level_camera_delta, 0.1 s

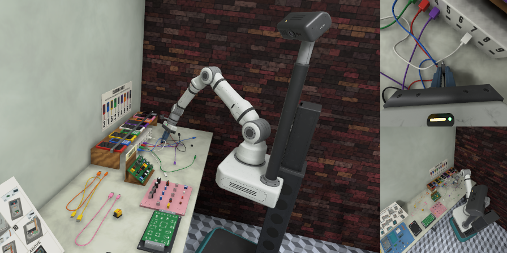R -96 731 1540, -33 92 -22, -56 0 83, 9. Base. Camera 1549, 4 37 93, 99 -12 0

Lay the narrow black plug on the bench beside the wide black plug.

R500484503500503500491
